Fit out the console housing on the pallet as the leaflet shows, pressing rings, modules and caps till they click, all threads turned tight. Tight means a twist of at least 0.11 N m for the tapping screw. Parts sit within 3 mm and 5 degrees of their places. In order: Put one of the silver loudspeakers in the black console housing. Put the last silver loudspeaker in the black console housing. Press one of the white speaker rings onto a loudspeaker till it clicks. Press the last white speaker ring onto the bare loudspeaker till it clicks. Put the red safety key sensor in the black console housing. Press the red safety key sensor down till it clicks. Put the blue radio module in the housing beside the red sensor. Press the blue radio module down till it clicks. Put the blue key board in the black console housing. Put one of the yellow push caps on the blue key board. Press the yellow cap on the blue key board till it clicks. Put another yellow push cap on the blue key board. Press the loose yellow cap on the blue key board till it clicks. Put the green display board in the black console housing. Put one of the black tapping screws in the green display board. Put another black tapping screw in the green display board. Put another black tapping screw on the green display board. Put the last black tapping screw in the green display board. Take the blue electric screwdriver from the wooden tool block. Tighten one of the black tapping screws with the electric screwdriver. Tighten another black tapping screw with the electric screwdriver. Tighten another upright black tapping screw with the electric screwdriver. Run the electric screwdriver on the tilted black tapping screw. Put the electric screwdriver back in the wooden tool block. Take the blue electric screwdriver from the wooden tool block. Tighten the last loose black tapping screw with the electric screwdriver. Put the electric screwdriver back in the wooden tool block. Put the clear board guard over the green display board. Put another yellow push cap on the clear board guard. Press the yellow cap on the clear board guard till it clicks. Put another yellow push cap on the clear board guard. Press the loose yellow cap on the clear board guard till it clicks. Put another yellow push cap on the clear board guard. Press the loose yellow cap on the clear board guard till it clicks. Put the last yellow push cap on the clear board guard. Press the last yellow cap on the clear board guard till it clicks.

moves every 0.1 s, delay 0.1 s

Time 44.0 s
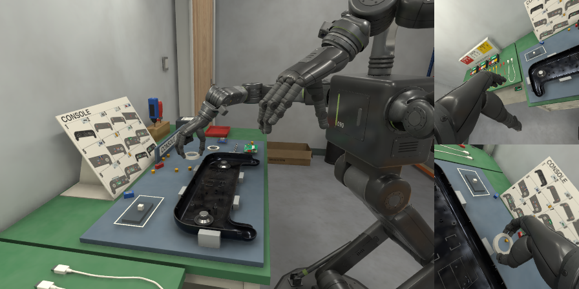C520 R483585466499600499406499465047t515514624i524577625m506577625r490542556l478541551e544540545 L539532363500600500599500513096t515512623i521394624m504394625r487393622l472396602e633485328

R555502528
R549515525
R540528520
R526533512
R511527505
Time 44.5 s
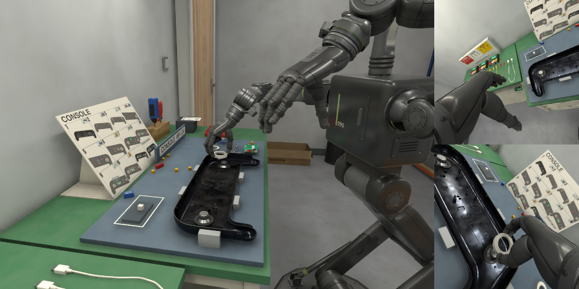C520 R508591478499600500406499465047t515514624i524577625m506577625r490542556l478541551e558542562 L539531363500600500599500513096t515512623i521394624m504394625r487393622l472396602e633485328

R503517502
hold
hold
hold
hold
hold
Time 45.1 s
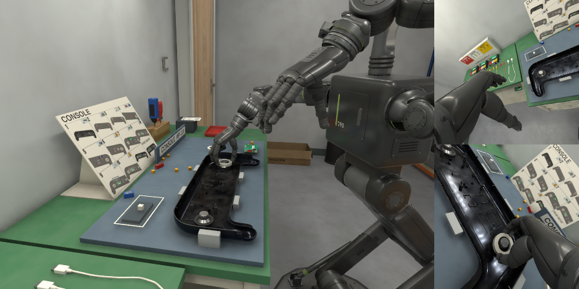C520 R511598480500600500406500465047t515514624i524577625m506577625r490542556l478541551e560545564 L539531363500600500599500513096t515512623i521394624m504394625r487393622l472396602e633485328

R500500500
R499500499
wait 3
R500502499
R499504498
R499505499501500501500
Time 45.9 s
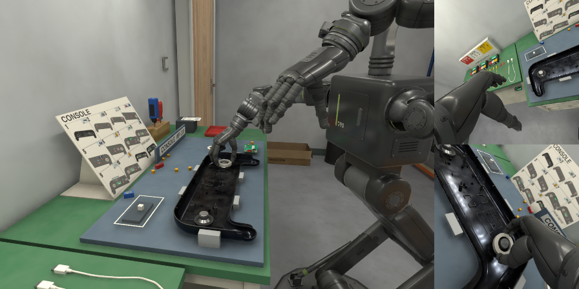C520 R510598479500600500406500465047t515514624i524577625m506577625r490542556l478541551e559545563 L539531363500600500599500513096t515512623i521394624m504394625r487393622l472396602e633485328

R499503500
R500502500
R500502500
hold
hold
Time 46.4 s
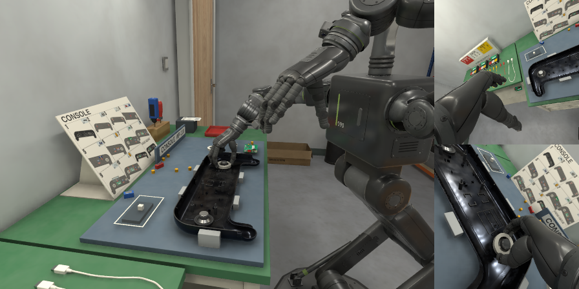C520 R510600479499600500406499465047t515514624i524576625m506577625r490542556l478541551e559546563 L539531363500600500599500513096t515512623i521394624m504394625r487393622l472396602e633485328

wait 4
R499501500
hold
R500501499
R501501499
R502501500
R502501501
hold
R501501502
hold
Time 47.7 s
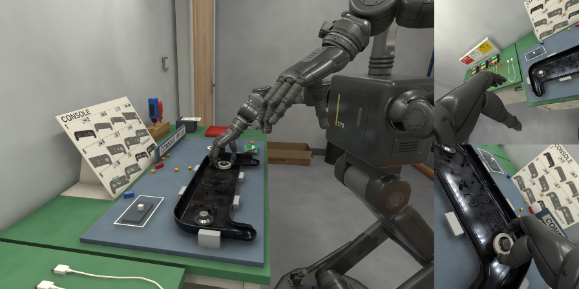C520 R510600479499600500406499465047t514514624i524576625m506577625r490542556l478541551e559546563 L539531363500600500599500513096t515512623i521394624m504394625r487393622l472396602e633485328

R500501502
R499501502
R499501501
R499501500
hold
R500501500
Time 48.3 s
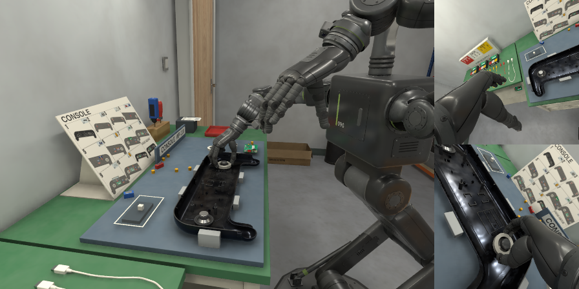C520 R510600479499600501406500465047t515514624i524576625m506577625r490542556l478541551e559546563 L539531363500600500599500513096t515512623i521394624m504394625r487393622l472396602e633485328

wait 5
R499501500
R498501500
hold
R499501499t500522496i500490498m500490497r500501500
R500501498
R501501499
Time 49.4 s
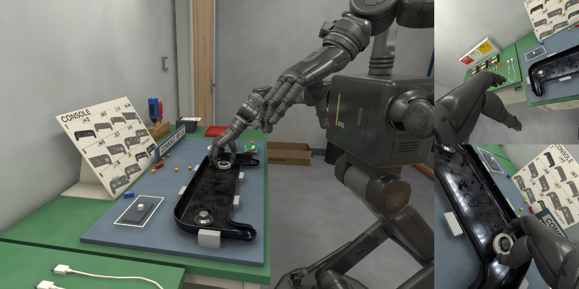C520 R509600479499600501406500465047t514514624i524576625m506577625r490542556l478541551e559546562 L539531363500600500599500513096t515512623i521394624m504394625r487393622l472396602e633485328

R502501499
R503501500
hold
R502501501t503521497i499491499
R502501502
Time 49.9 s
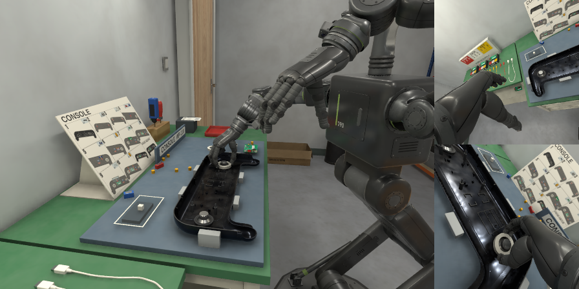C520 R510600479499600501406499466047t513514624i524576625m506577625r490543556l478541551e559547562 L539531363500600500599500513096t515512623i521394624m504394625r487393622l472396602e633485328

hold
R501500502
R499499502
R498499502
R498499502
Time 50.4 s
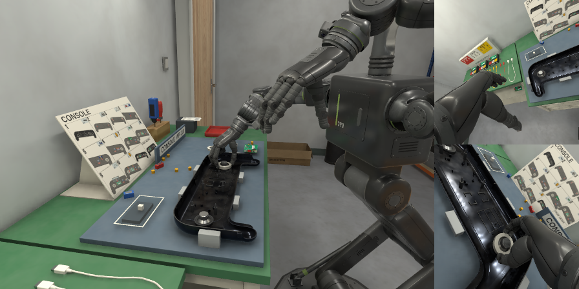C520 R510601479499600500406499465048t514515624i524577625m506578625r490543556l478541551e559547563 L539531363500600500599500513096t515512623i521394624m504394625r487393622l472396602e633485328

R498499501
R498499500
R498499499
Rt502522496i499490498
R500499499
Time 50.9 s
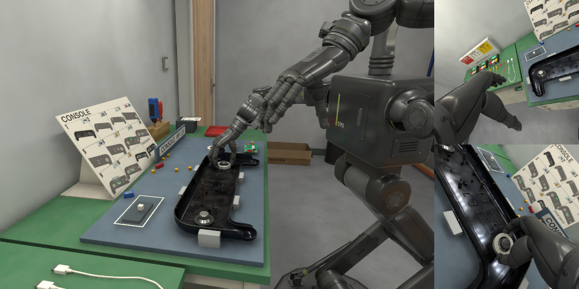C520 R509601479499600501406500465048t515514624i524576625m506577625r490543556l478541551e559547563 L539531363500600500599500513096t515512623i521394624m504394625r487393622l472396602e633485328

R501499499
hold
R501500500
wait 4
Rt503526495i499488498m499488497
R501500500t504532493i498485498m499485496
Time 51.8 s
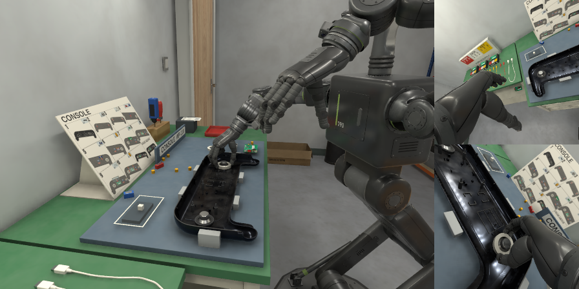C520 R510601479499600500406499465047t515514624i524576625m506577625r490543556l478541551e559547563 L539531363500600500599500513096t515512623i521394624m504394625r487393622l472396602e633485328

R501503500t504533492i498484497
R500506500
R500509500
R500512500
R501513501
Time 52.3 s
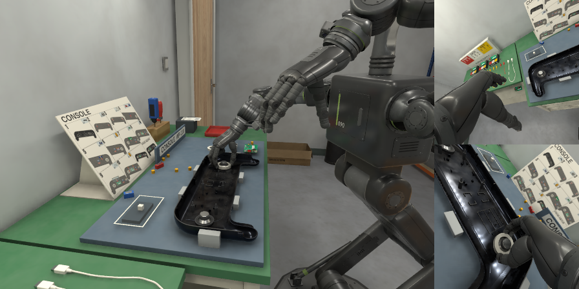C520 R510601479498600500406498465047t515514624i523576625m506577625r490543556l478541551e559547562 L540531363500600500599500513096t515512623i521394624m504394625r487393622l472396602e633485328

R501514501
hold
hold
hold
hold
hold
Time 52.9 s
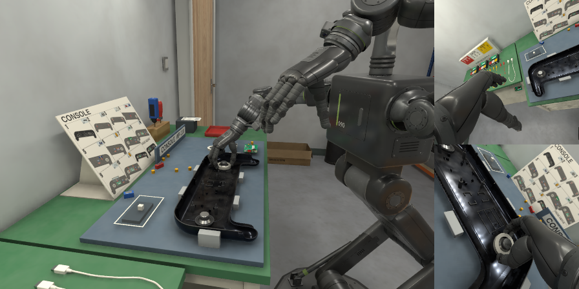C520 R510601479498600500406499465047t515514624i523576625m505576625r490543556l478541551e559547562 L540531363500600500599500513096t515512623i521394624m504394625r487393622l472396602e633485328

R501509501
R501506501
R501503501
R501500501t502525495i499488498m500489497
R501499501t500509499i500496499m500496499
Rt500499500i500501500m500501500
Rt500499500i500501500m500501500
